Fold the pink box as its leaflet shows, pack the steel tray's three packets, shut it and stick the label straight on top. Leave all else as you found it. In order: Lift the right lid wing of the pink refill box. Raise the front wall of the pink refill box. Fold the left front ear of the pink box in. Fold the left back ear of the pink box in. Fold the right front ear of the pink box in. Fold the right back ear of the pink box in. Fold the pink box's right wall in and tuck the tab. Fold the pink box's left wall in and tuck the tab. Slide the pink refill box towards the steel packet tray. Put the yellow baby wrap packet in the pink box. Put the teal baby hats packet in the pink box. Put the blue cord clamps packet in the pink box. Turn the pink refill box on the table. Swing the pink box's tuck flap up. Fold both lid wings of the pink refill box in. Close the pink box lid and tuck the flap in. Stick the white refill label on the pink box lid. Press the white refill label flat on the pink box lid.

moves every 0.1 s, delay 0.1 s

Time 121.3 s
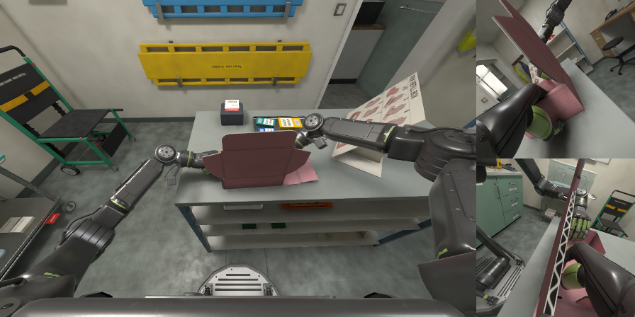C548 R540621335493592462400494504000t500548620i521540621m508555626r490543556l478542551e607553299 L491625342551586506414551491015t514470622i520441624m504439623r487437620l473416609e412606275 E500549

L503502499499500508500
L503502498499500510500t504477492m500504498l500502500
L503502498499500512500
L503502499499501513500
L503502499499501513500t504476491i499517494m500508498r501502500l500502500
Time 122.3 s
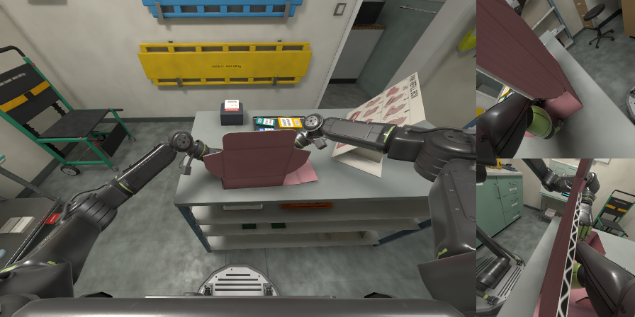C548 R540622335493592461400494504000t500548620i521539621m508555626r490543556l478542551e607554299 L492627342511599502401511491011t515468623i520442624m504441623r488439620l473420609e413595288 E500549

L500506499499500509500
Lt503474490i500512496m500503499r500501500l500502500
hold
L498506498500500502500
hold
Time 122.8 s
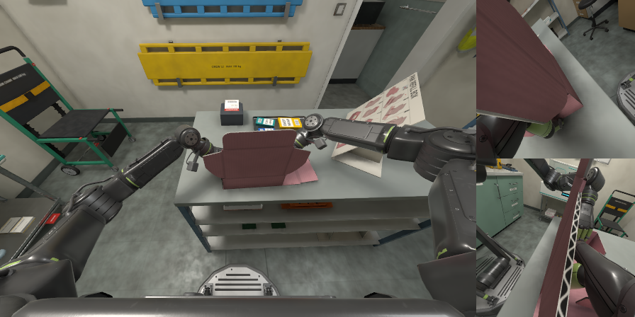C548 R540622335493592461400494503000t500548620i521539621m508555626r490543556l478542551e607554299 L492627343500600500400500490009t515468623i521444623m504443622r488440620l473423609e416593291 E500549

L499507498t503474489r500501500l500502500
hold
hold
L499506498500500499500
L498505498500500496500r500501500l500502500
L498505498500501493500
